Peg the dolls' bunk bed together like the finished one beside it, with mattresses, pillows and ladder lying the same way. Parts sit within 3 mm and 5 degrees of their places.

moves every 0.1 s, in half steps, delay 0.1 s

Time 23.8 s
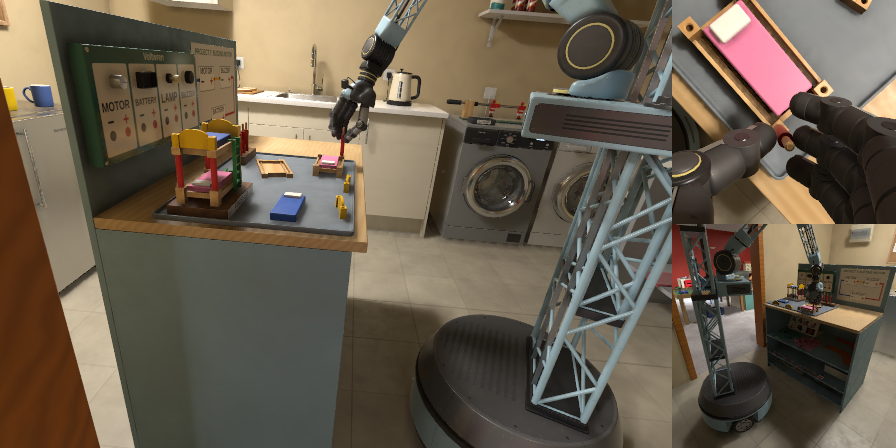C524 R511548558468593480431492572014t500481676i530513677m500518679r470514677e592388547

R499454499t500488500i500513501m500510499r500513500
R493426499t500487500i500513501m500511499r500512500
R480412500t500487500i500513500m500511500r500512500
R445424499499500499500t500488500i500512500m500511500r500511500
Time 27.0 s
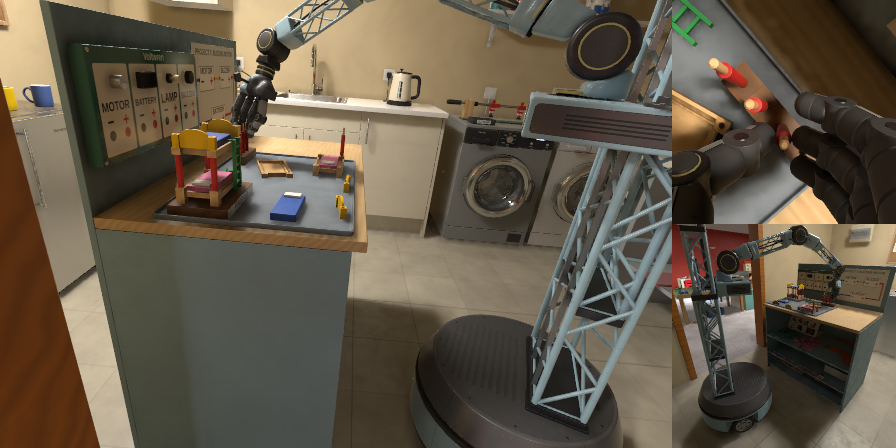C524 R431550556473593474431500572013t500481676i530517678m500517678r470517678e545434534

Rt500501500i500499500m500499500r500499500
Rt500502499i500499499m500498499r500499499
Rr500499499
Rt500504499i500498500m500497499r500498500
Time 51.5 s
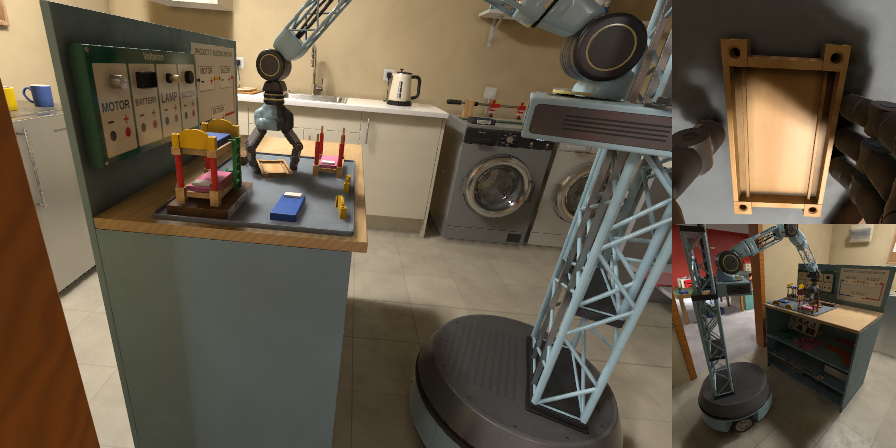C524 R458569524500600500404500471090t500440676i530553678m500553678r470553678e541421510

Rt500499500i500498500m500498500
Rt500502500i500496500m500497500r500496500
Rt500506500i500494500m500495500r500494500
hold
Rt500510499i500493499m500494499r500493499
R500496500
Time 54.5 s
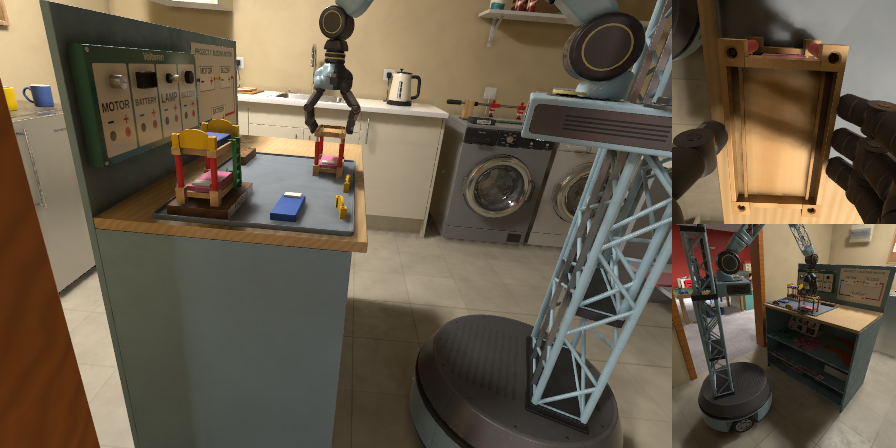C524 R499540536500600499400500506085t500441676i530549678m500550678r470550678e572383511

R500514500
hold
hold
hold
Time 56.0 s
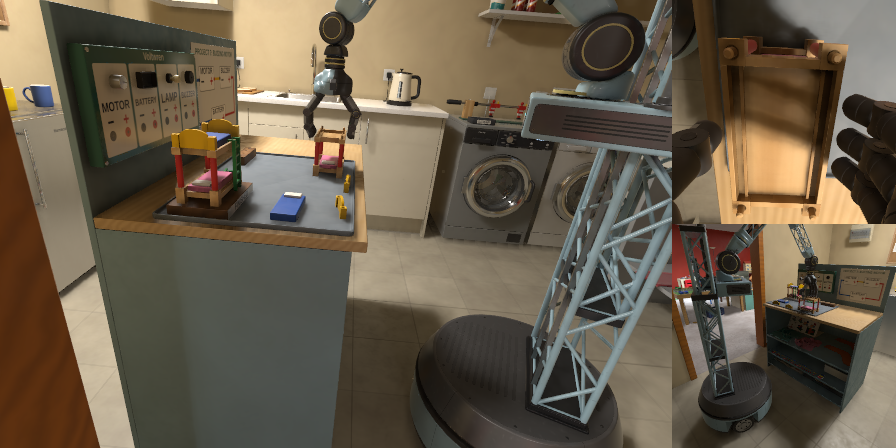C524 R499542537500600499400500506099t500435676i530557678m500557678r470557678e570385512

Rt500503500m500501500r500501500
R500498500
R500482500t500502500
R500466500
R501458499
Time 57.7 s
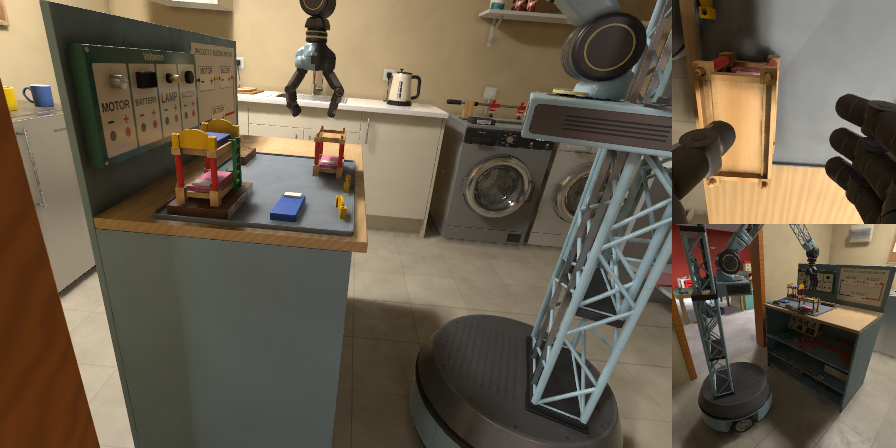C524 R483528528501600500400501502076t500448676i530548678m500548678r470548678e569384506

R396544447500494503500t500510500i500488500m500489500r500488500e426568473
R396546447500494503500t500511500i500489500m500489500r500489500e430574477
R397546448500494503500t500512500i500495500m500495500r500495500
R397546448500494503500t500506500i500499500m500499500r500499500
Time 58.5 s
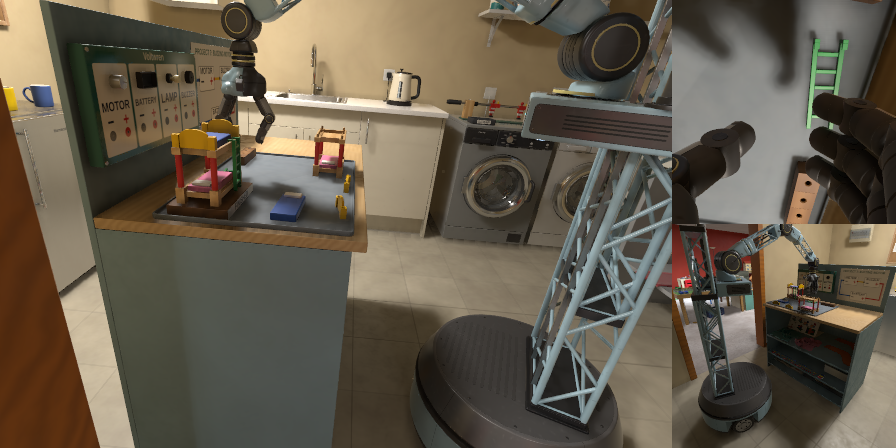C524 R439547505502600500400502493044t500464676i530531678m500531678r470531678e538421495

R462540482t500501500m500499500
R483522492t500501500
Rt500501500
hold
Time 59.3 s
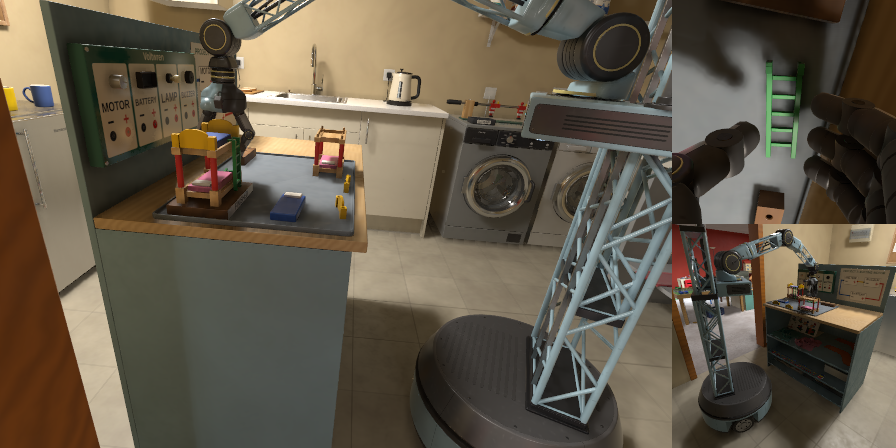C524 R429556500500600500400500492039t500467676i530530678m500530678r470530678e532434493

R501548501
R500542500
R501534501
R504528501
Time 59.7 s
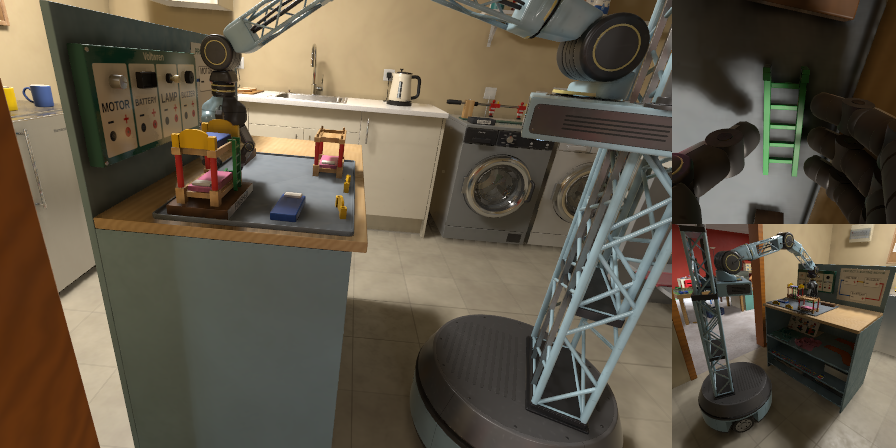C524 R429565500501600500400501491039t500467676i530530678m500530678r470530678e530440493

R517514503
R531504502
R541498504
R542498502
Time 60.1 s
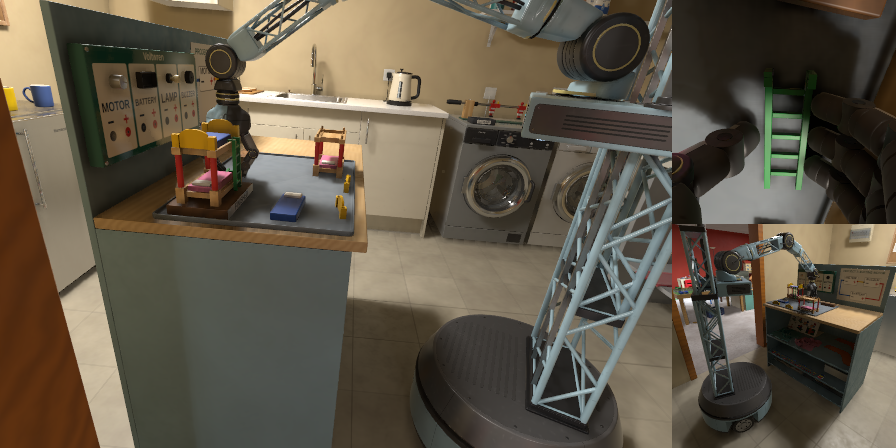C524 R433569501500600500400500491039t500467676i530530678m500530678r470530678e531439494

R542498502
R543500505
R543500505
R543500505
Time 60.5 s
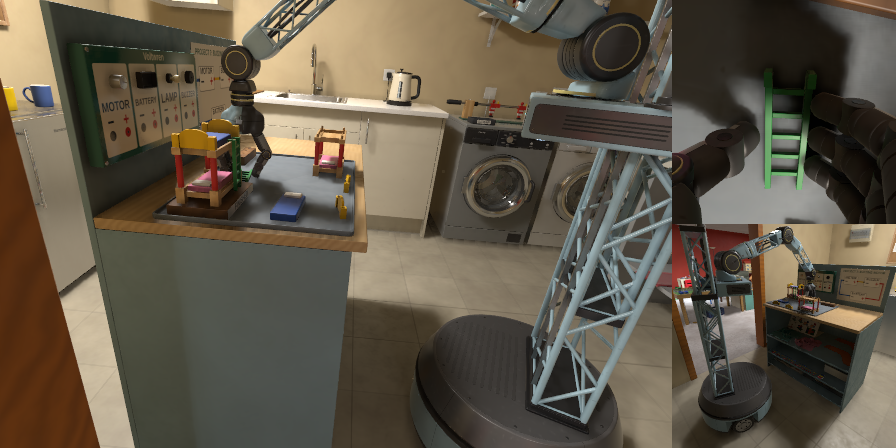C524 R442569501500600500400500491039t500467676i530530678m500530678r470530678e534430494

R541498504
R541498504
R538500504
R534500502
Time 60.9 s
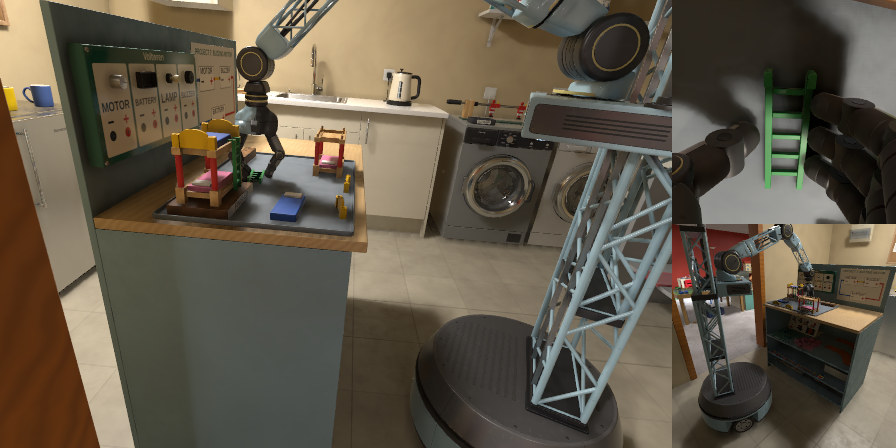C524 R451568502500600500400500491039t500467676i530530678m500530678r470530678e537422495

R518500501
R507496501
R500484500
R500472500
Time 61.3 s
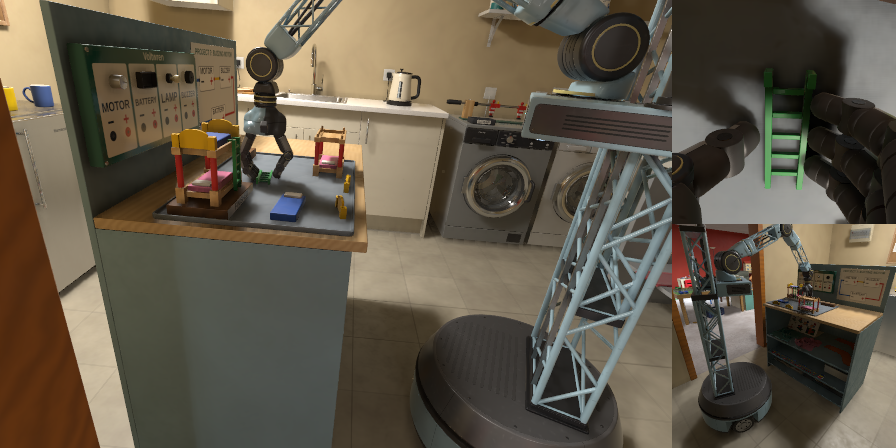C524 R455568503500600500400500491039t500467676i530530678m500530678r470530678e539419496

R501478499
hold
hold
hold
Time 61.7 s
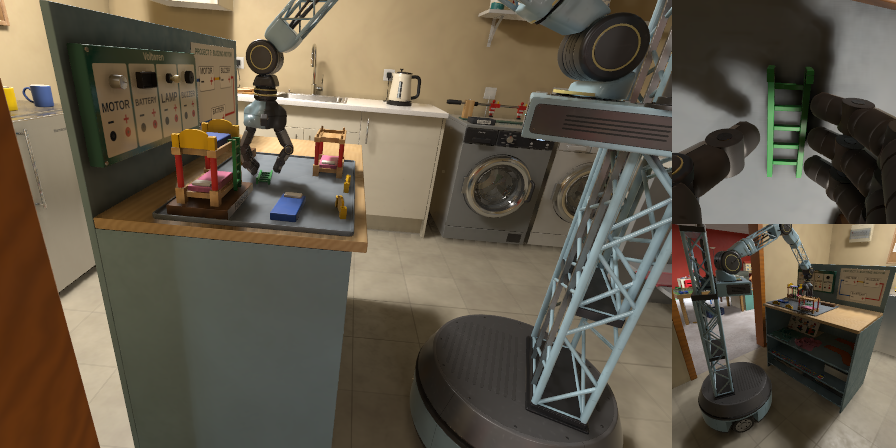C524 R456564503500600500400500491039t500467676i530530678m500530678r470530678e540417495

R500480497t500498500i500502500m500502500r500502500
R500462489t500495500i500505500m500505500r500505500
R502458463
R503466442t500497500
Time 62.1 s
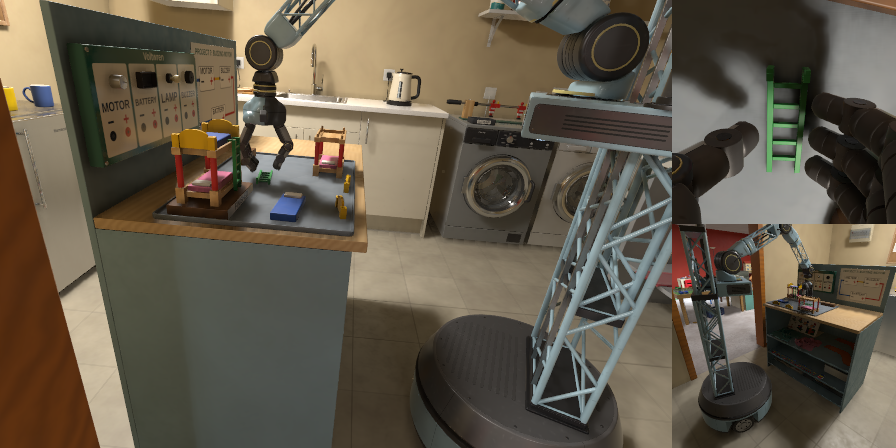C524 R455561502500600500400500491043t500466676i530532678m500532678r470532678e541414495

R500480442500498500500
R501490456
R502498477
hold
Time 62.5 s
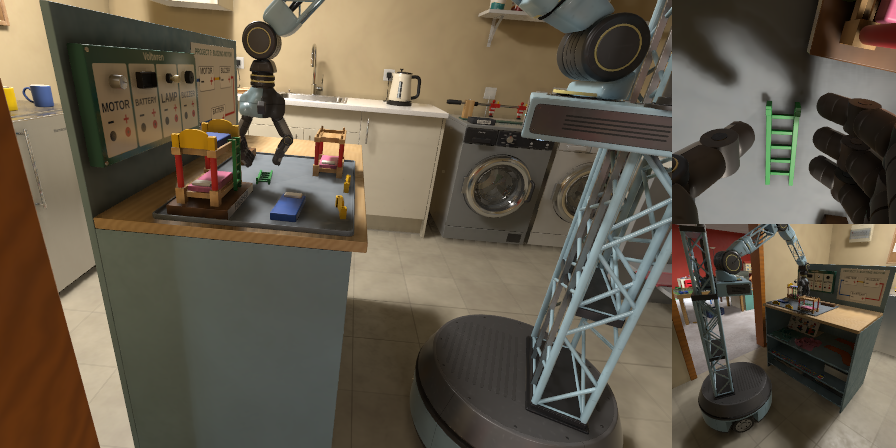C524 R456556490500600500400500490049t500463676i530535678m500535678r470535678e543410488

hold
hold
R500518500
R501538499
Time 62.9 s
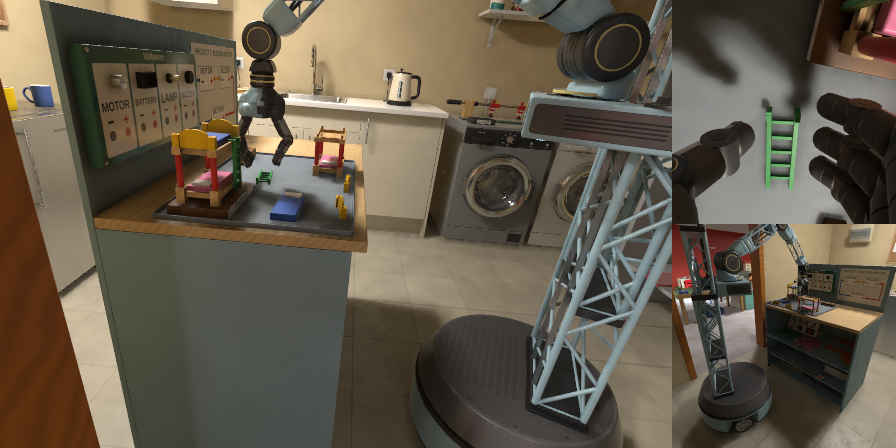C524 R456556489500600500400500490049t500463676i530535678m500535678r470535678e543410488

R500548500
R500542500
R501536501
R500528500
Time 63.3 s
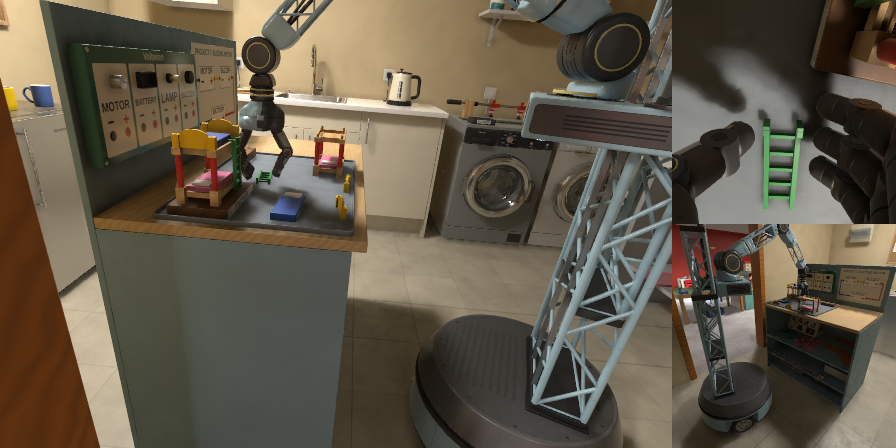C524 R456565489500600500400500490049t500463676i530535678m500535678r470535678e540416488

R500516500
hold
hold
hold
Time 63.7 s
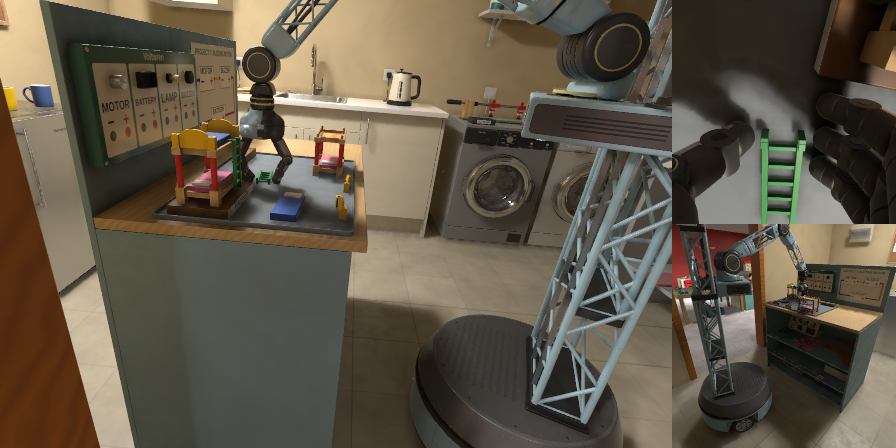C524 R456568489500600500400500490049t500463676i530535678m500535678r470535678e539418488

hold
Rt500504500i500497500m500497500r500496500
Rt500505500i500495500m500495500r500495500
Rt500505500i500495500m500495500r500495500
Rt500505500i500495500m500495500r500495500
Rt500505500i500496500m500495500r500496500
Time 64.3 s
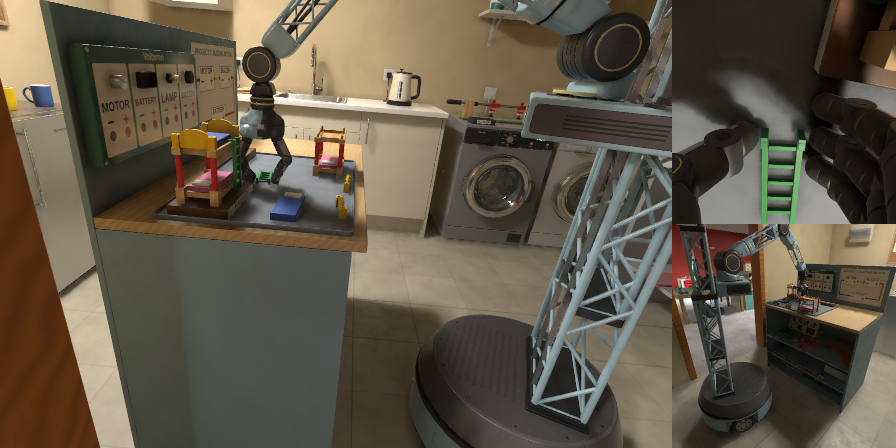C524 R456568489500600500400500490041t500467676i530531678m500531678r470530678e539418488

Rt500502500i500499500m500499500r500499500
hold
Rt500502500i500499500m500498500r500499500
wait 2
Rt500503499
Rr500499500
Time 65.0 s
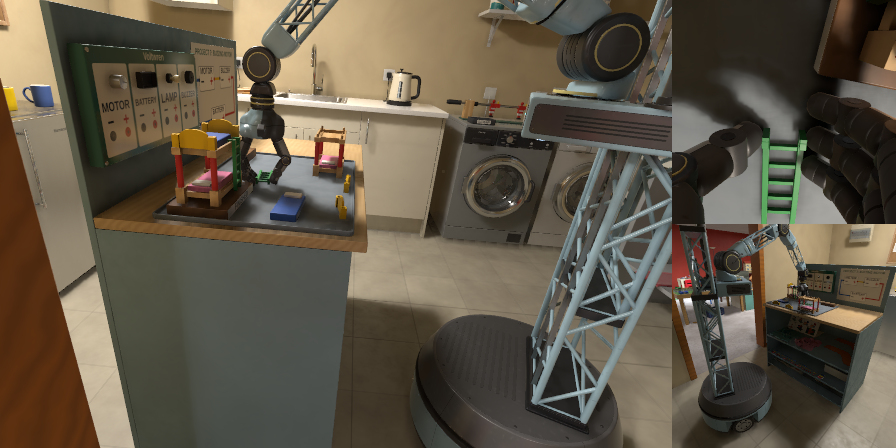C524 R456568489500600500400500490035t500470676i530527678m500529679r470527678e539418488

hold
R501488501m500497499
R500464506
R500442511
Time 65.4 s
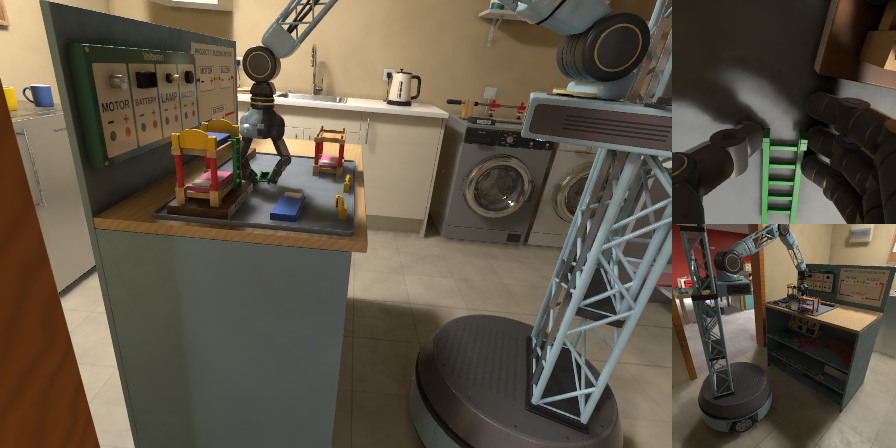C524 R456568489500600500400500490035t500471676i530527678m500529679r470527678e539418488

R499432518
R498432525
R498436534
R498440540
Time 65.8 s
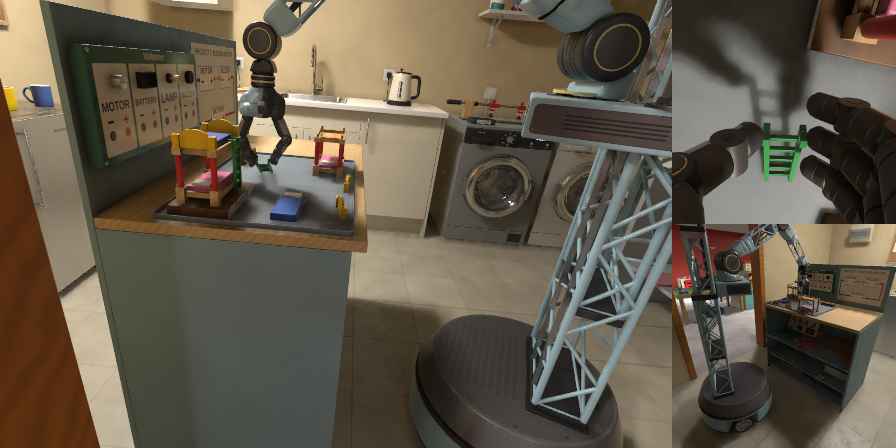C524 R456554493500600500400500490035t500471676i530527678m500529678r470526678e544410490

R496440541
R498434534
R499420527
R505406521500498500500
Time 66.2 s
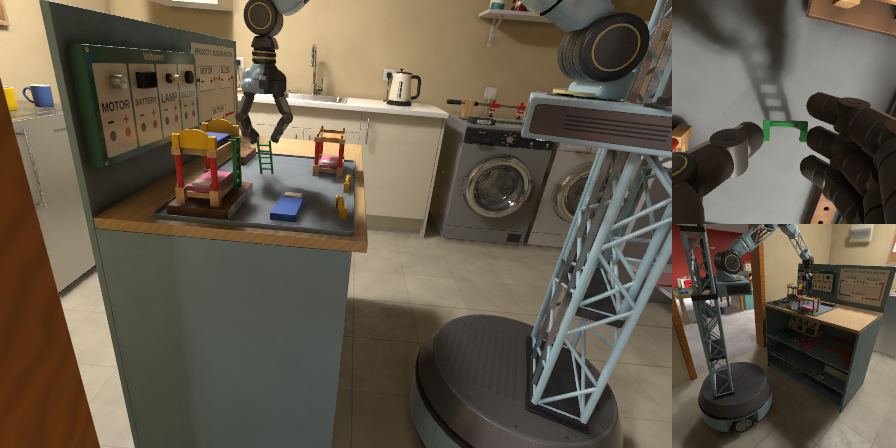C524 R455540501500600500400500490035t500471676i530527678m500529678r470526678e549403494

R512398520500494500500
R524400524499486499500
R539410529500478497500
R553426535500472497500
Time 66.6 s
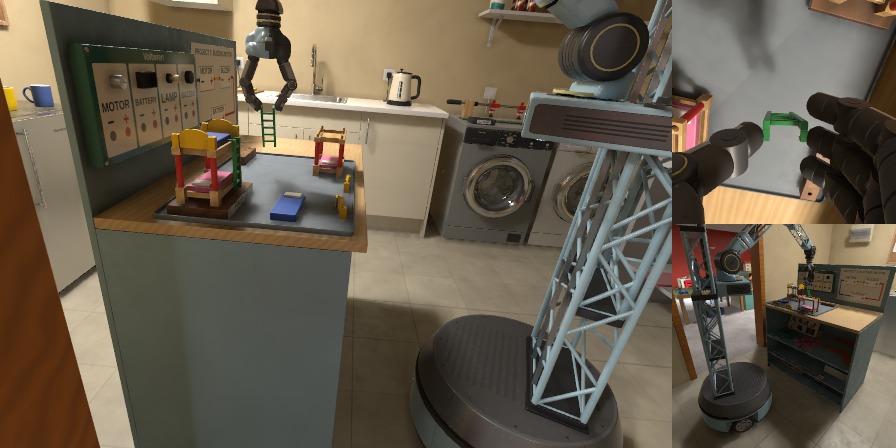C524 R459517507500600500402499482035t500471676i530527678m500529678r470526678e561389497

R564442537500468500500
R571458538500464500500
R576474540500462497500
R576486540500460497500
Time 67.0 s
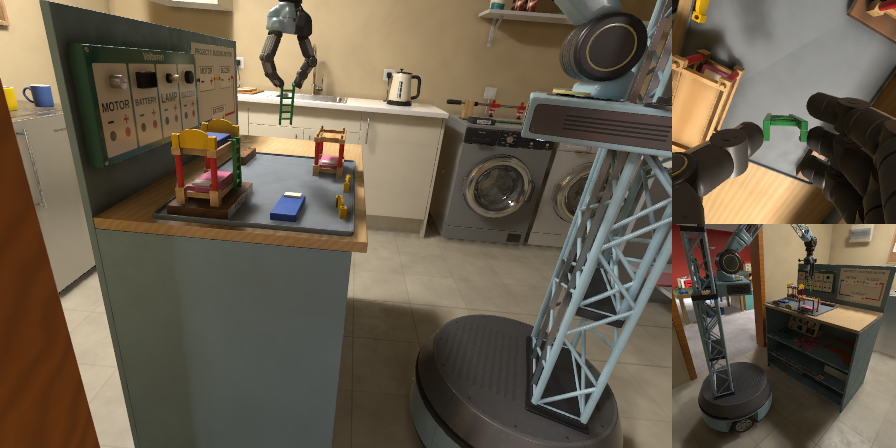C524 R471506514499600500408499462035t500471676i530527678m500529678r470526678e572381501

R577492541500460497500
R580494538499460499500
R578496540499460499500
R578498540500460497500
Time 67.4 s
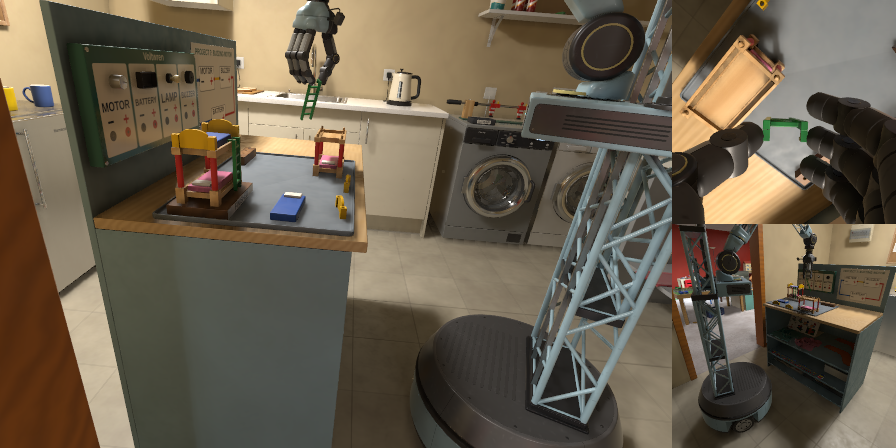C524 R488504523500600500424499435035t500471676i530527678m500529678r470526678e584373506

R577498538501460499500
R577498538500460500500
R580498538499460499500
R578502540499460499500
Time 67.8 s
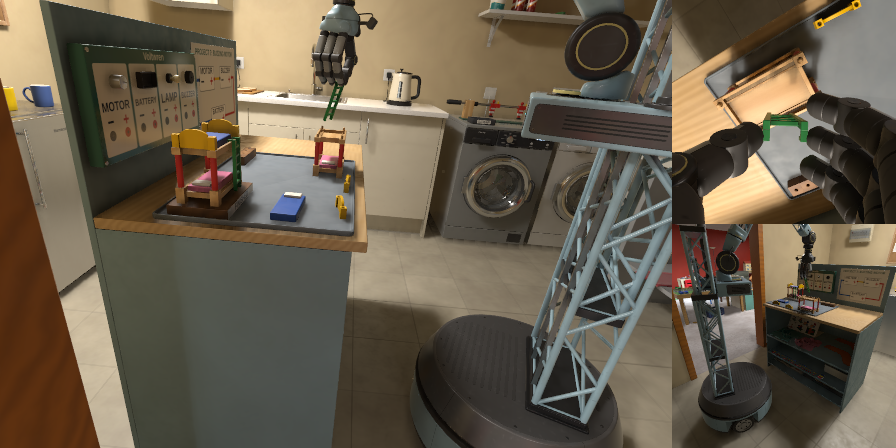C524 R505503531499600500447500415035t500471676i530527678m500529678r470526678e597367510

R577508538500460497500
R577518538501462499500
R574528538500462500500
R566548533499466499500
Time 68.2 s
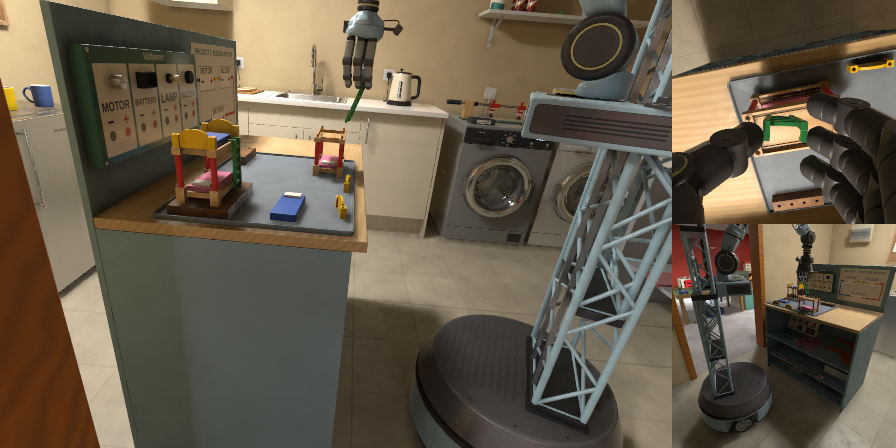C524 R522505540500600500475500403035t500471676i530527678m500529678r470526678e607363512

R548574525500474497500
R520592514501484499500
R487598507
R456578505
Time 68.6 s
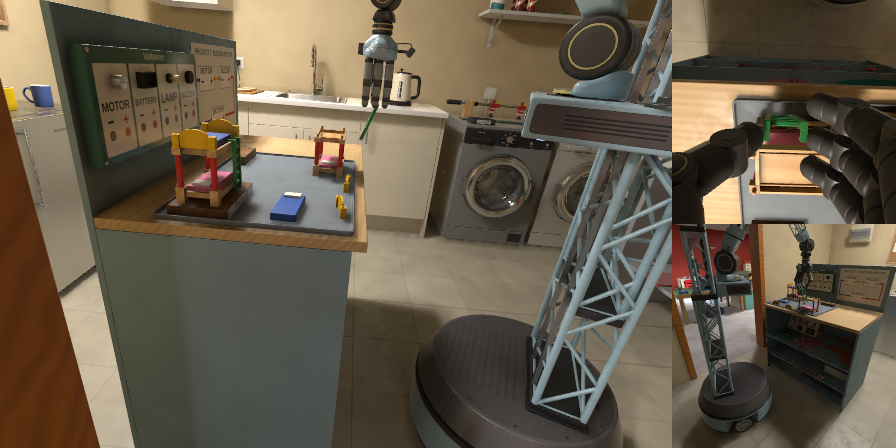C524 R531523546500600500495500400035t500471676i530527678m500529678r470526678e602369522

R429542504e432540518
R424514501
R439504502
R455502504
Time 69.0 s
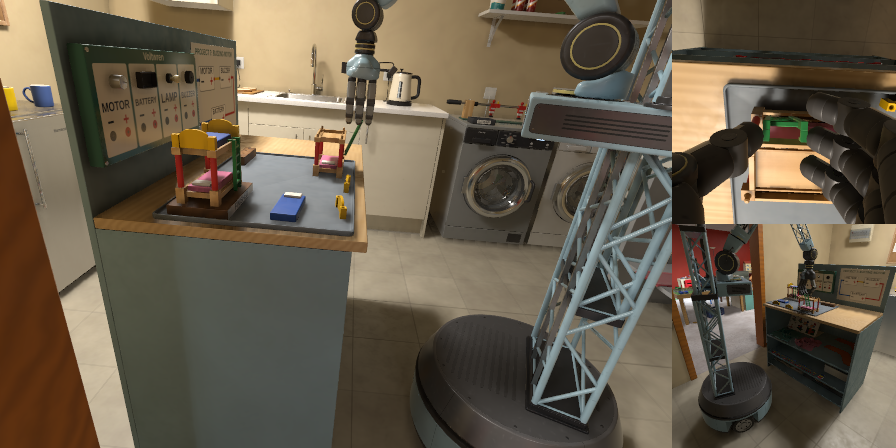C524 R519531546501600500495500400035t500471676i530527678m500529678r470526678e592375525

R463502503
R472500500
hold
hold
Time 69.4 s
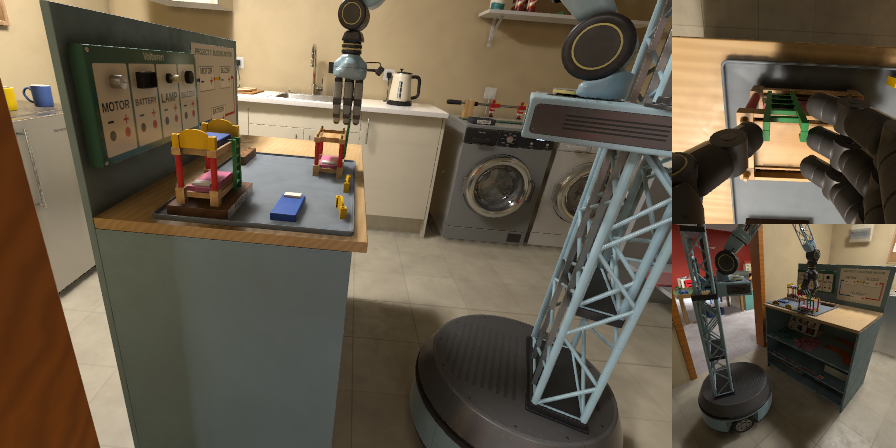C524 R511532547501600500495500400035t500471676i530527678m500529678r470526678e587378526

hold
R500500500
R499508501497500500500
R499518501493498502500
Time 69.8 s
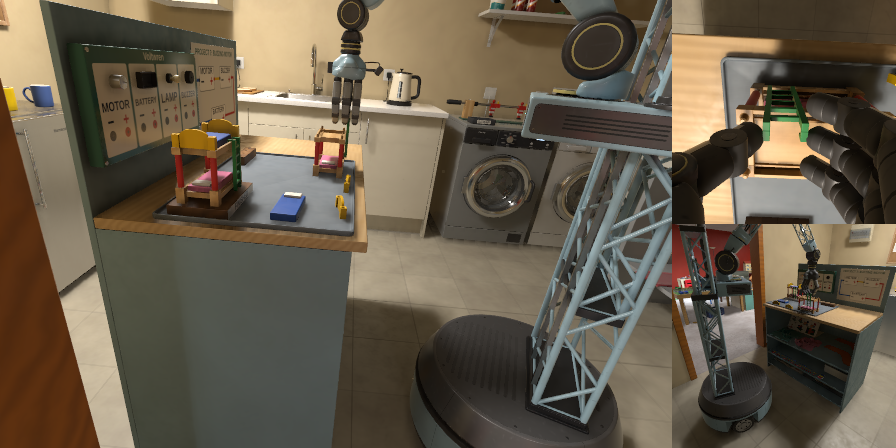C524 R510532547500600500495500400035t500471676i530527678m500529678r470526678e587378526

R499524501493498502500
R500522503494500500500
R500516500
hold
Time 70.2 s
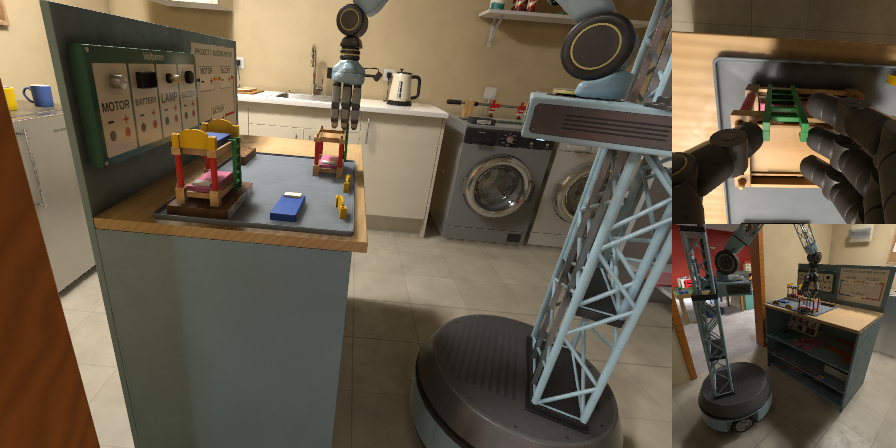C524 R510536547500600495495495400035t500471676i530527678m500529678r470526678e586382531

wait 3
Rt500501500m500499500
Rt500499500m500499500
Ri500501500m500501500r500501500
Rt500499500
Rt500499500i500502500m500501500r500502500
Rt500498500i500502500m500502500r500502500
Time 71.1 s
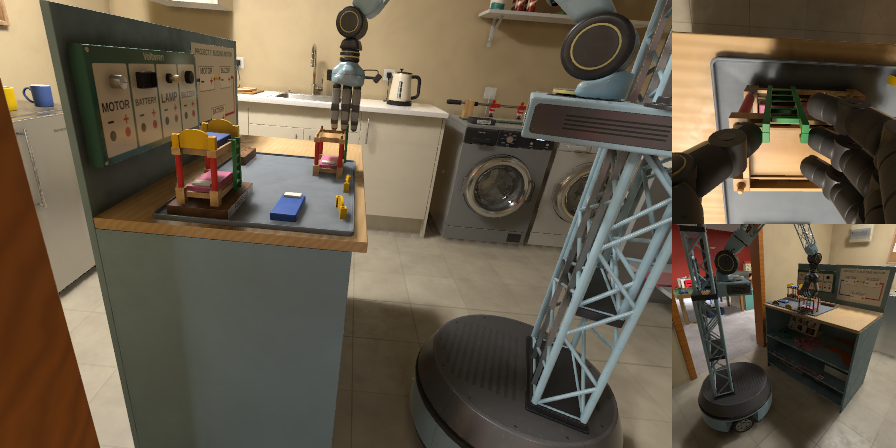C524 R510537547500600495495495400037t500470676i530527678m500530678r470527678e585382531

Rt500498500i500503500m500502500r500503500
Rt500498500m500501500r500503500
hold
Rm500499500
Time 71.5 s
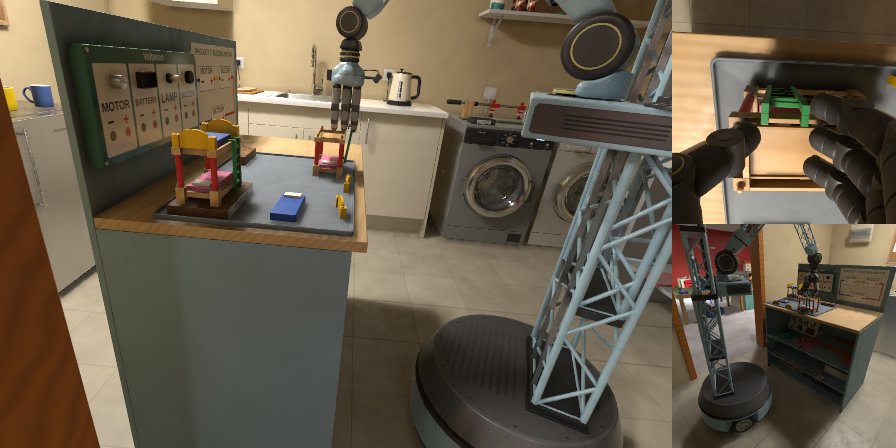C524 R510537547500600495495495400041t500468676i530530678m500532679r470530678e585382531

R500492500
R500474500
R501460499
R503458500
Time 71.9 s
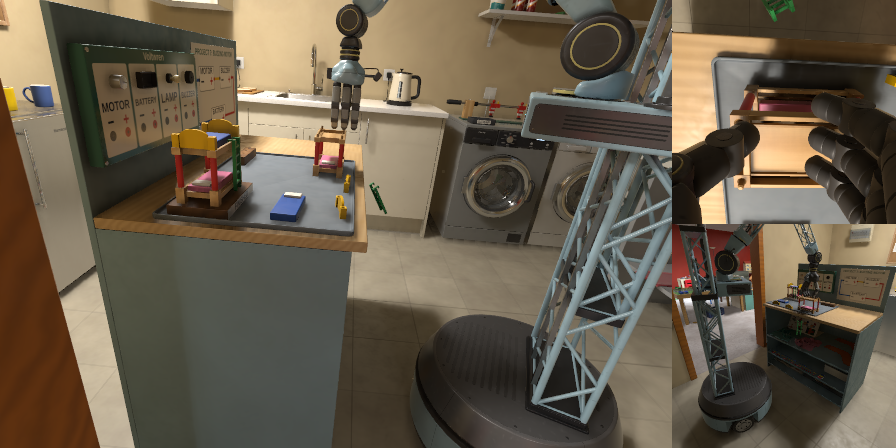C524 R510533547500600495495495400040t500467676i530530678m500531679r470531678e588380530

R501470501
R499484501
hold
hold
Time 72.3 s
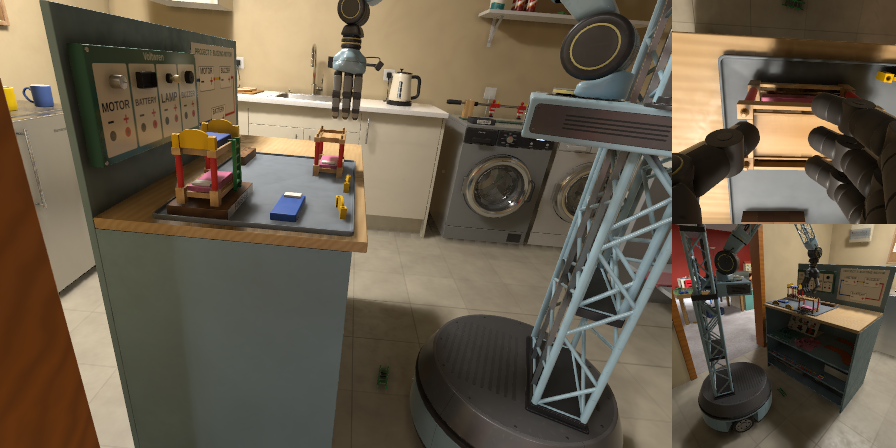C524 R510528547500600495496495400040t500467676i530530678m500531679r470531678e590378529

hold
R515488487
R533474471
R554468452503500500500
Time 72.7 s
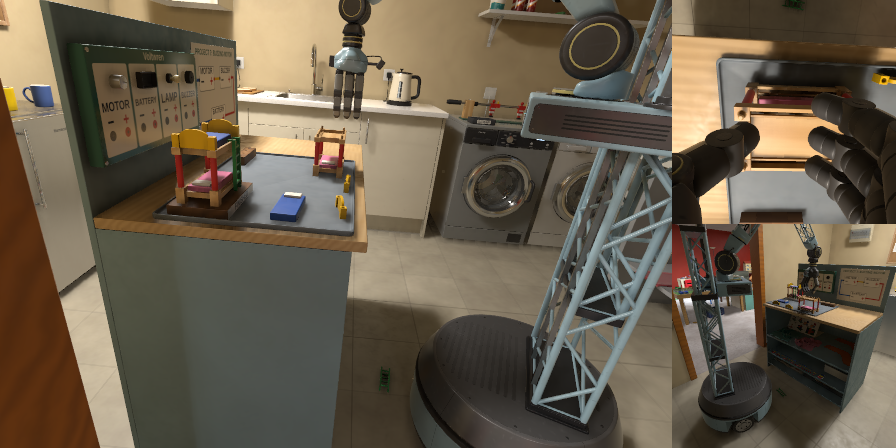C524 R512526545500600495495495400040t500467676i530530678m500531679r470531678e591377528

R570470437
R577474429503500500500
R581476428503500500500
R579482429503500500500
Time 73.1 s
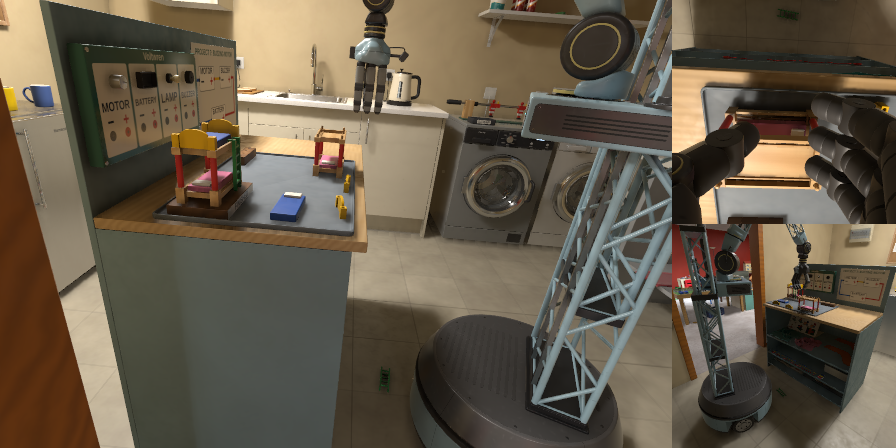C524 R530520530499600498495498400040t500467676i530530678m500531679r470531678e605364514

R574490435503500500500
R554504452501500499500
R533516471
R514514488
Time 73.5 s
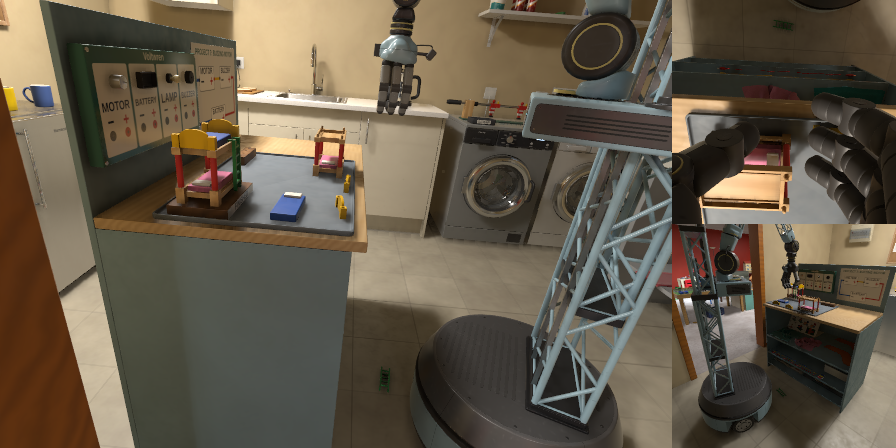C524 R542519520499600500495500400040t500467676i530530678m500531679r470531678e613360506

hold
hold
hold
hold
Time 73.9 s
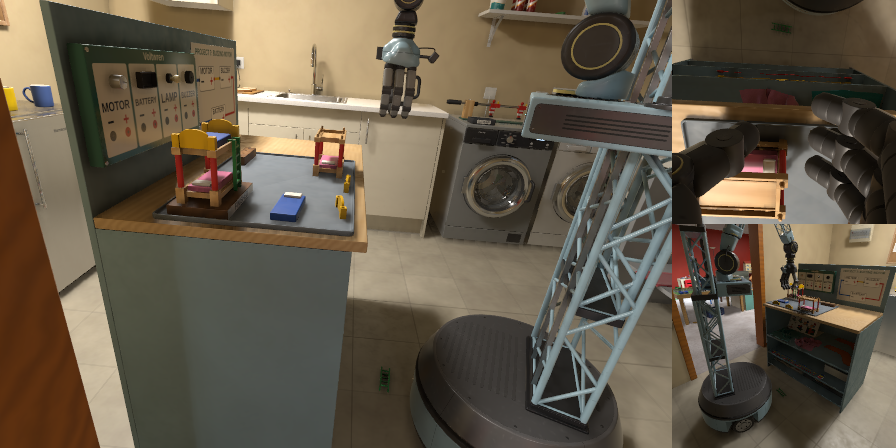C524 R543521519500600500495500400040t500467676i530530678m500531679r470531678e612360506

R500500500 B493500500
B482500500
B469500500
B458500500
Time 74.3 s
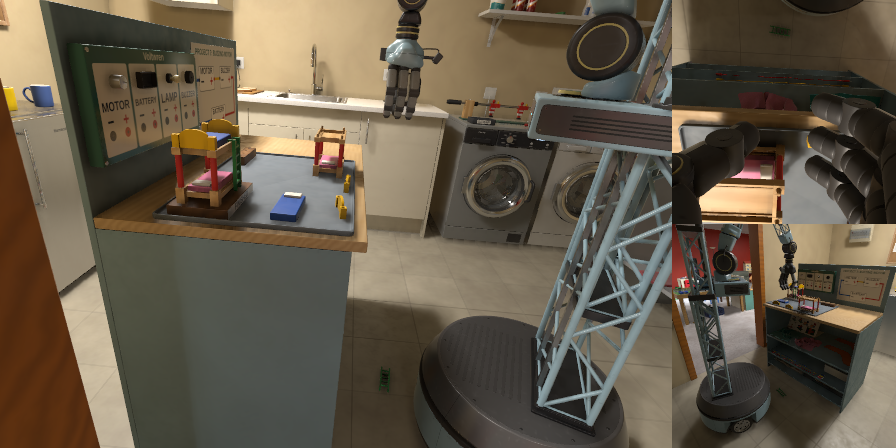C524 R547521517500600499495499400040t500467676i530530678m500531679r470531678e615360504

B448500500
B442500500
B438500500
B437500500
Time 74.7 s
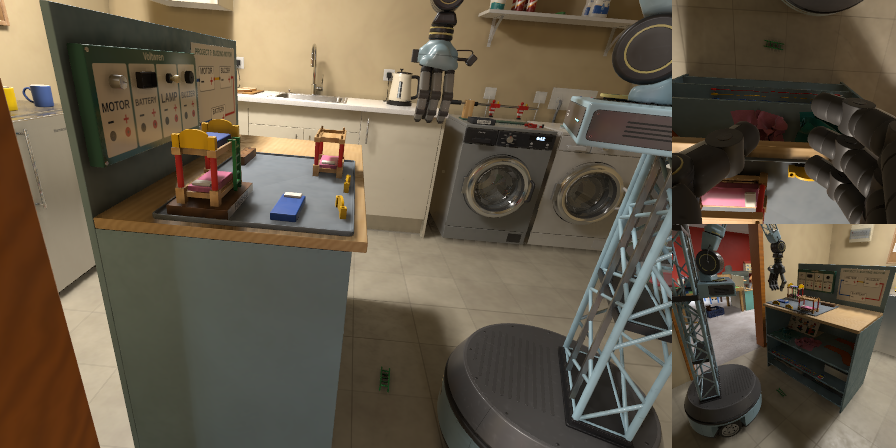C524 R568521506500600499495499400040t500467676i530530678m500531679r470531678e634360495

B439500500
B444500500
B452500500
B462500500
